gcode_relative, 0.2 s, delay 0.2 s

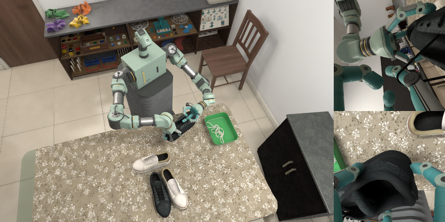R 512 -158 247, -1 21 -98, -85 -51 -10, 90, tips 0 -58 146, 46 22 146, -47 22 147. L 539 -71 355, 5 -100 -1, -20 0 -98, 9, tips 0 0 147, 16 -9 109, -16 -10 109. Base. Camera 994 -568 1564, -41 32 -85, 64 77 -1

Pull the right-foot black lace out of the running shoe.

T1 G91 G1 X0.0 Y0.0 Z0.0 A0.0 B0.0 C0.0 S75.4
T2 G91 G1 X4.6 Y0.8 Z6.4 A0.4 B0.5 C-0.1 S9.4
